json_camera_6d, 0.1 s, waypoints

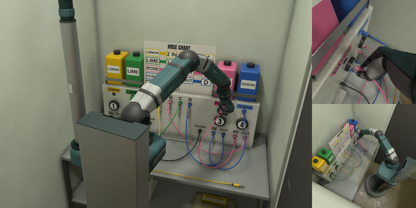R 374 50 1736, -36 51 78, 82 58 0, 5, tips 16 31 125, 16 56 126, 7 45 62. Base. Camera 1072, 1 -89 -45
{"arm": {"position": [0.374, 0.050, 1.736], "rotation": [0.448, -0.638, 0.626, 0.818, 0.575, 0.000], "gripper": 0.005, "thumb": [0.016, 0.031, 0.125], "index": [0.016, 0.056, 0.126], "middle": [0.007, 0.045, 0.062]}, "base": [0.000, 0.000, 0.000]}

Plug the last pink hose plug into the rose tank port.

{"arm": {"position": [0.381, 0.048, 1.745], "rotation": [0.431, -0.625, 0.651, 0.818, 0.575, 0.011], "gripper": 0.000, "thumb": [0.017, 0.045, 0.120], "index": [0.018, 0.041, 0.120], "middle": [0.007, 0.045, 0.062]}, "base": [0.000, 0.000, 0.001]}
